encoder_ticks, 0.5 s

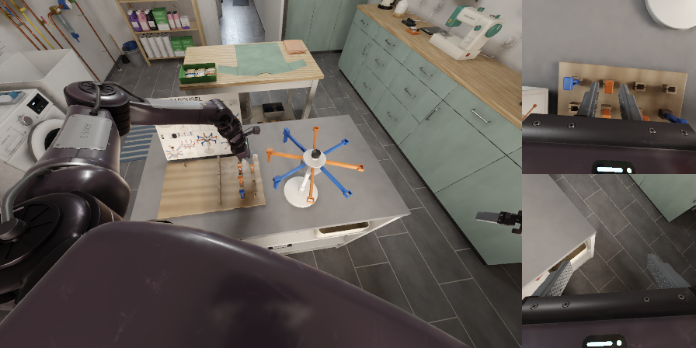R joints 27 119 -32 129 -51 -9 123, 430 -466 1224, 51 -23 -83, -12 -97 20, 110. L joints 83 50 -113 81 -44 9 64, 556 250 976, 17 -29 -94, -87 -50 0, 29. Torso joints 912. Base. Head 22 57. Camera 120 25 1610, 50 20 -84, 37 -93 0
2356,3400,1685,3514,1463,1947,3444,110,2994,2613,765,2972,1549,2146,2772,29,912,0,0,2048,2294,2699

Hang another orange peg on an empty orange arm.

2357,3401,1684,3514,1463,1947,3444,110,2949,2591,764,2931,1587,2145,2756,29,912,0,0,2048,2296,2699
